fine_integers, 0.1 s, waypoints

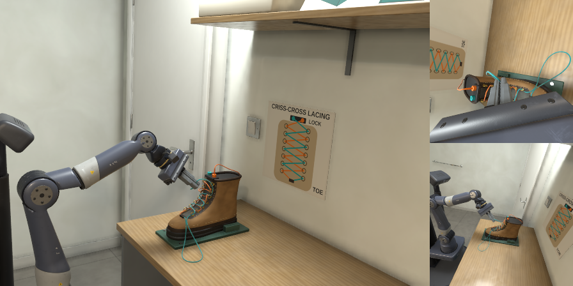R 495 -64 213, 72 -29 -63, -69 -42 -59, 2. Base. Camera -205 -1167 642, 56 80 -21, 83 -56 6
49531,-6437,21342,-21637,15630,-12284,179,0,0,0

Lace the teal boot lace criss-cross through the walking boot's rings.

49924,-5681,21006,-19551,16463,-12411,9,8,-5,-1
